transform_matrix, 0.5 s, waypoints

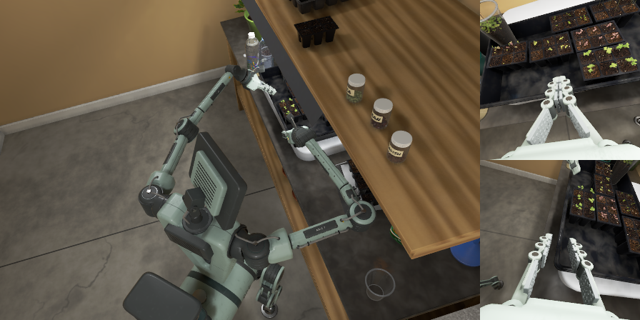R 657 -51 136, 54 54 -65, 71 -71 0, 35. L 860 139 144, 49 -49 -72, -71 -71 0, 0. Camera -306 -531 1301, 49 40 -77, 50 -86 -12
right matrix: 0.458 0.708 0.539 0.657 0.463 -0.707 0.535 -0.051 0.759 0.004 -0.651 0.136; gripper: 0.035
left matrix: 0.509 -0.708 0.490 0.860 -0.510 -0.706 -0.491 0.139 0.693 0.000 -0.721 0.144; gripper: 0.000

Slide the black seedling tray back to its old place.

right matrix: 0.474 0.672 0.569 0.575 0.431 -0.741 0.515 -0.058 0.768 0.001 -0.641 0.176; gripper: 0.087
left matrix: 0.507 -0.711 0.487 0.783 -0.512 -0.703 -0.493 0.152 0.693 0.000 -0.721 0.204; gripper: 0.038
